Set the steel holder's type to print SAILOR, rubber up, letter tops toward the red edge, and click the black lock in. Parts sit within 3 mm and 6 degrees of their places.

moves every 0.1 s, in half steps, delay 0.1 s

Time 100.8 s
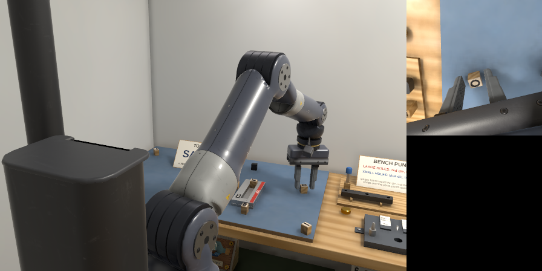C518 R582629515500600500400500499034e536534454

hold
hold
R499498498502500499466
hold
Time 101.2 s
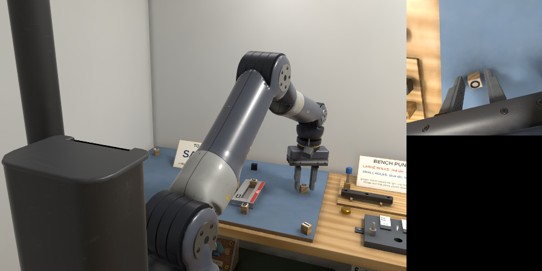C518 R581629515500600500400500499033e536534454

hold
hold
hold
hold
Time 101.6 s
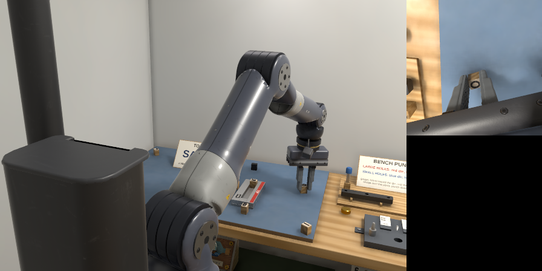C518 R581629515500600500400500499019e536534454

R499490498
R496482498
R482464498500506500500
R460452499500512503500
R431458499501520504500
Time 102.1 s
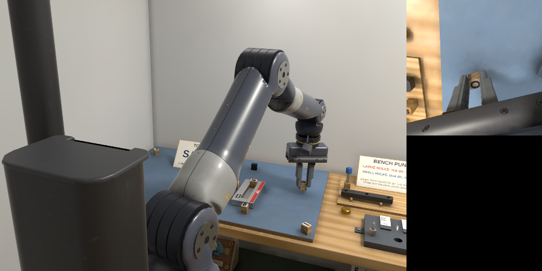C518 R579624515500600500400500502019e533530452

R406474498502526506500
R391486498501530509500
R388494498501532509500
R398498498500530507500
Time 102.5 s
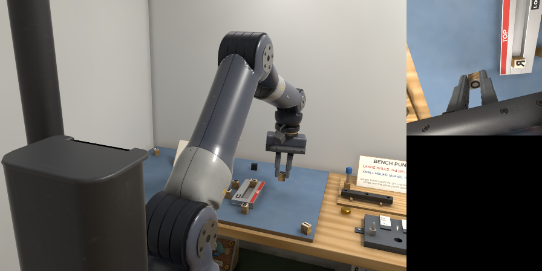C518 R558619515496600502403495522019e522521448

R414500499500524507500
R444500500501516504500
R473498500501508502500
R490498497
